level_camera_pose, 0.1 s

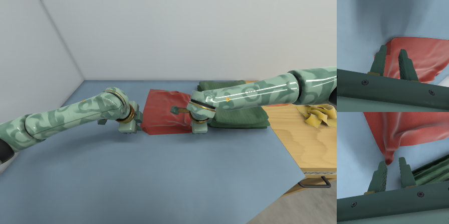R 117 426 331, 10 93 36, 0 -36 93, 24. L -125 424 335, 16 92 36, 0 -36 93, 24. Base. Head 0 46. Camera 1291, 0 72 70, 100 0 0
R529606333510593536500464593024 L469606334516592536500464593024 B500500500 E500500

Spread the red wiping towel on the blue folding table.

R531599330507594532500468595024 L468598331512594532500468595024 E500499
